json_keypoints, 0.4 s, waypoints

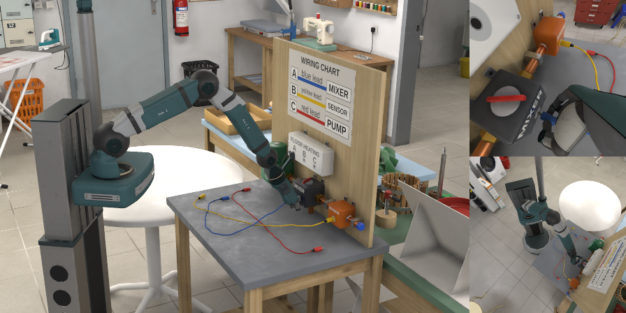R 611 345 882, 11 74 -67, 49 -62 -61, 2, tips 16 35 104, 18 59 107, 6 45 62. Base. Camera 738 -1739 1857, -15 92 -36, 99 16 -1
{"arm": {"points": [598.2, 256.5, 961.8, 606.1, 352.0, 888.7, 616.9, 338.2, 875.2], "thumb": [16.0, 35.2, 104.5], "index": [18.2, 59.3, 107.5], "middle": [6.4, 45.1, 61.8]}, "base": [0.0, 0.0, 0.000]}

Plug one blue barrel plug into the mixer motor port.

{"arm": {"points": [601.8, 259.4, 962.7, 610.5, 354.4, 889.3, 620.3, 342.0, 877.1], "thumb": [17.1, 43.8, 100.8], "index": [20.7, 47.9, 100.9], "middle": [6.4, 45.1, 62.8]}}
